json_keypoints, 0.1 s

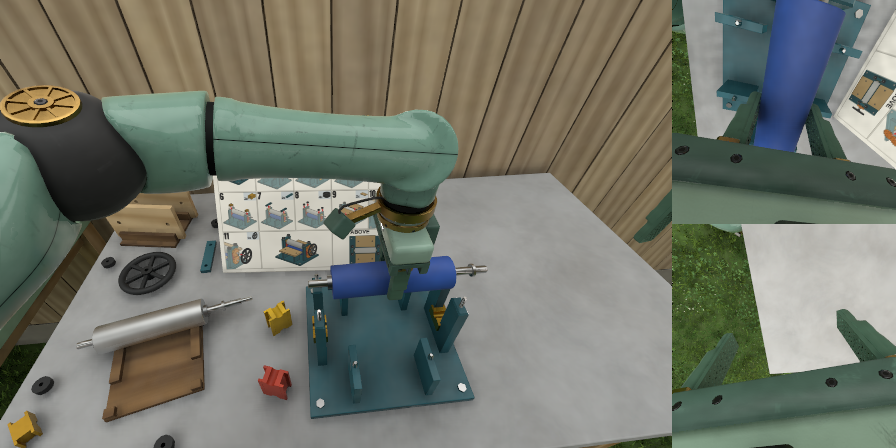R 321 -417 304, 1 0 -100, 99 15 1, 110. L 430 -117 193, 1 0 -100, 100 0 1, 49. Base. Head -6 43. Camera 154 -8 566, 73 -7 -68, -10 -100 0
{"right": {"points": [320.2, -417.5, 424.1, 256.7, -426.9, 303.7, 385.3, -407.5, 304.6]}, "left": {"points": [429.4, -117.6, 313.4, 464.7, -117.3, 193.6, 395.4, -117.5, 193.2]}, "base": [0.0, 0.0, 0.000], "head": [-0.097, 0.752]}

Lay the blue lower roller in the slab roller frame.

{"right": {"points": [319.8, -417.7, 424.1, 256.3, -427.1, 303.7, 384.9, -407.7, 304.6]}, "left": {"points": [429.4, -117.5, 314.2, 459.9, -117.5, 194.4, 400.5, -117.6, 193.9]}}
